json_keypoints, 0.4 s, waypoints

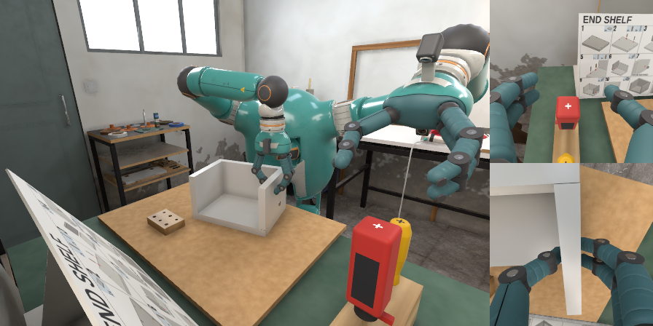R 482 78 120, 0 1 -100, 6 100 1, 12, tips 0 -15 145, 12 14 146, -12 14 146. L 771 292 293, 78 -37 -51, -43 -90 -1, 80, tips 0 49 145, 12 -48 147, -12 -48 147. Base. Camera 1069 255 391, -87 -38 -32, -39 92 -3
{"right": {"points": [483.0, 76.9, 239.6, 481.5, 61.8, 119.5, 483.4, 93.3, 119.7], "thumb": [0.0, -14.5, 144.9], "index": [11.5, 14.3, 145.7], "middle": [-11.5, 14.1, 146.2]}, "left": {"points": [677.6, 336.2, 354.7, 749.2, 247.1, 292.8, 792.3, 337.1, 293.6], "thumb": [0.0, 49.3, 145.3], "index": [11.5, -47.5, 147.0], "middle": [-11.5, -47.6, 147.0]}, "base": [0.0, 0.0, 0.000]}

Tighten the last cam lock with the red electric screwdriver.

{"right": {"points": [482.7, 77.7, 239.7, 481.6, 68.4, 119.6, 482.7, 88.3, 119.7], "thumb": [0.0, 12.5, 130.0], "index": [11.5, -5.8, 135.9], "middle": [-11.5, -9.7, 134.8]}, "left": {"points": [679.6, 338.5, 347.3, 754.4, 250.7, 287.3, 795.0, 342.7, 287.5], "thumb": [0.0, 49.6, 145.3], "index": [11.5, -47.8, 147.0], "middle": [-11.5, -48.0, 147.0]}, "base": [0.1, -0.1, 0.000]}
